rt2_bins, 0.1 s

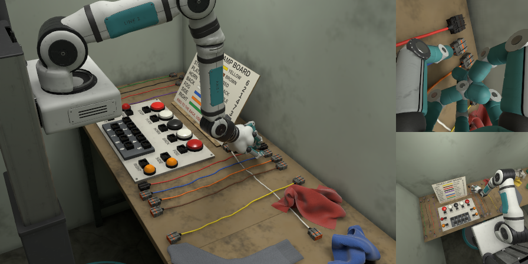R 655 -80 61, 77 5 -63, 25 -94 24, 28, tips 0 -34 146, 25 -8 108, -4 -6 134, -15 20 147, 20 7 93. Base. Camera -124 -1027 894, 41 73 -54, 87 -49 1

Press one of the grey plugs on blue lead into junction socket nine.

0 134 129 121 129 118 126 209 128 128 128 128 128 128 128 128 128 128 128 128 128 128 128 128 128 128
